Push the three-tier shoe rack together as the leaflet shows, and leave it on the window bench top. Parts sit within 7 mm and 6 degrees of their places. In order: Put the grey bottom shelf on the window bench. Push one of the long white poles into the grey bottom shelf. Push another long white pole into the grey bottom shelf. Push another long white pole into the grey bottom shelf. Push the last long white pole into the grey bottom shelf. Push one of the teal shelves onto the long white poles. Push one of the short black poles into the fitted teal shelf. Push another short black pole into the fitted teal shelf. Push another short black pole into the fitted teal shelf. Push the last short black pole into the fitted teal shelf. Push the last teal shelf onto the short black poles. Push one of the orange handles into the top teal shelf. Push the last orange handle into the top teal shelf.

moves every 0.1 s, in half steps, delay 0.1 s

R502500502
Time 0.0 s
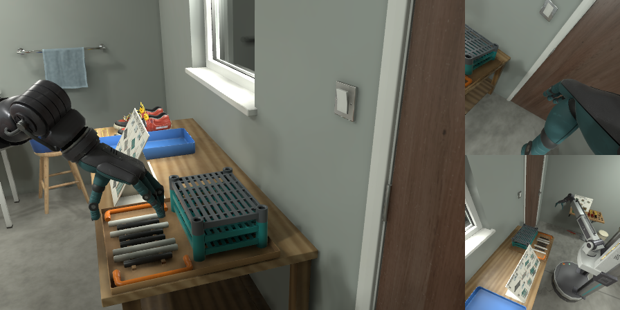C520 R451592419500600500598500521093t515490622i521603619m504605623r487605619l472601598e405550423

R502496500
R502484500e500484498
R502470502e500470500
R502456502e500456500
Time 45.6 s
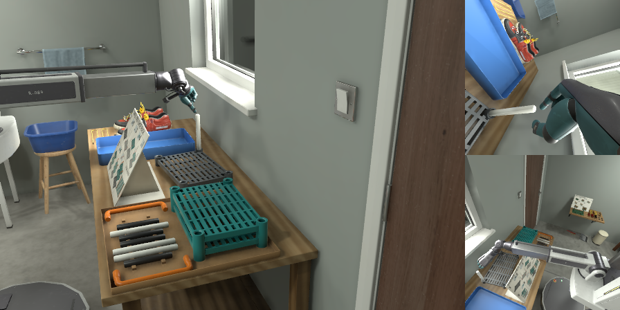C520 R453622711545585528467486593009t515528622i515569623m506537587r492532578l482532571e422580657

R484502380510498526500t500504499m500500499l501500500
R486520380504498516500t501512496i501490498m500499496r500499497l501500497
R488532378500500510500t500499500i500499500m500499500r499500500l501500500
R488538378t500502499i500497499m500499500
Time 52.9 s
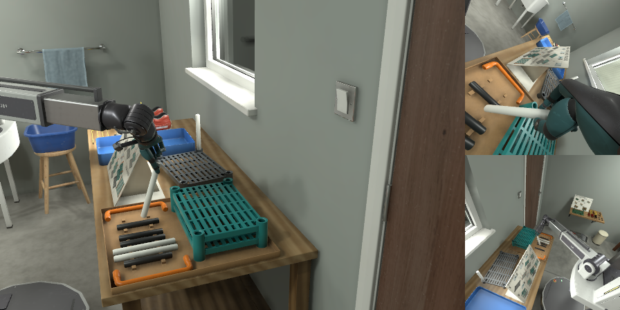C520 R436630560529595510467500594001t514534622i515565623m506534579r492530571l483531564e411580538

R508492514500500498500t500507498i501494499m500499498r500500497l501500499
R516480530502502494500t500508497i501493499m500499497r500500496l501500498
R529466554502504490500t500509497i501492498m501499496r500499496l501500497
R541454571504504486500t500507498i501493499r500500496
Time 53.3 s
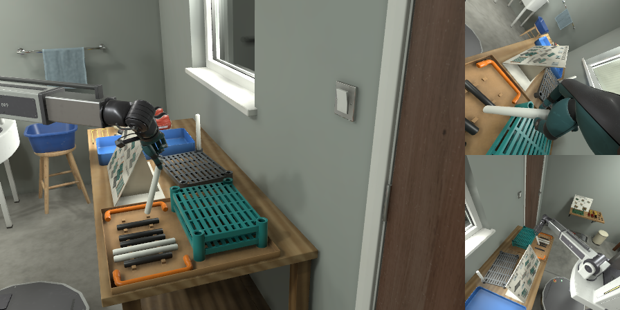C520 R439627564532594510468500595000t514535622i515565623m506533577r492530570l483531562e412579541

R549446585504506484500t500505499i501495499m500500499r500500498l501500500
R551446591506506482500m500500501l500500502
R553452595506506480500t501506498i501493499r499500500
R555464597506508480500t501508497
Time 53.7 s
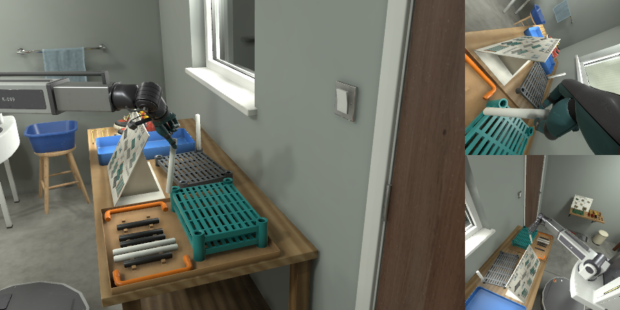C520 R448617580542590511471501596000t513534622i516565623m507533575r492529568l483531560e414571555

R559482599508508480500i501493499m500500499r500500498l501500500
R561496599508508480500t502509497m500500498r500500497l501500499
R563508601506506482500
R563514603506506486500m500500498r500500497
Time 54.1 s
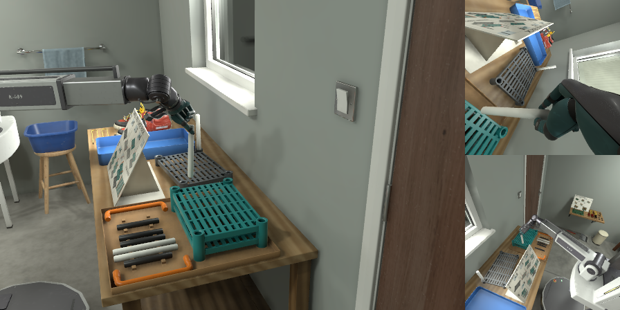C520 R461612601554583512477501597000t513534622i516564623m507533575r492529568l483531561e418569572

R565520601t501509497l501500499
R565524601
R565526601502500500500
R565526603
